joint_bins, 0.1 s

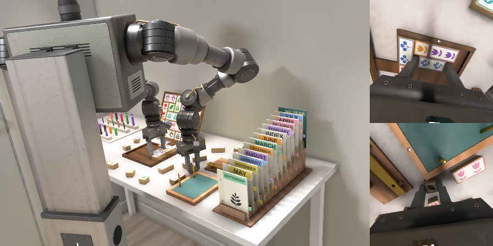R joints 67 39 -125 122 -54 -40 123, 283 -267 827, 0 0 -100, -67 74 0, 30. L joints 71 -14 -117 66 -63 -8 -127, 435 -64 834, 0 0 -100, -87 50 0, 66. Torso joints 874. Base. Camera -890 -581 1452, 91 25 -33, 23 -97 -11

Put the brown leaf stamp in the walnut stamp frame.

128 128 128 128 128 128 129 52 129 134 129 144 133 113 135 153 128 128 128 128
